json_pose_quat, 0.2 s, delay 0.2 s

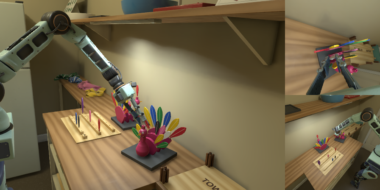R 658 24 1005, 38 -50 -78, 24 -76 61, 23. Base. Camera 138 -910 1436, 47 84 -27, 87 -48 3
{"arm": {"position": [0.658, 0.024, 1.005], "rotation": [0.299, 0.925, 0.180, 0.148], "gripper": 0.023}, "base": [0.000, 0.000, 0.000]}

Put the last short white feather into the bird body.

{"arm": {"position": [0.659, 0.018, 0.997], "gripper": 0.000}}
